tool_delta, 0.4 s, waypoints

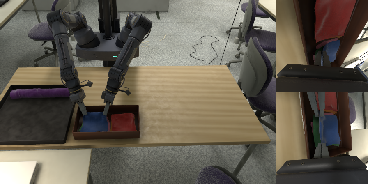R -281 874 797, 30 86 -41, 1 -44 -90, 3. L -168 874 799, -29 86 -42, 1 -44 -90, 5. Base. Camera 927, 1 67 74, 100 -1 0

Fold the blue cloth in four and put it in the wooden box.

R503500493499500500515 L497501492499500500513 B500500500
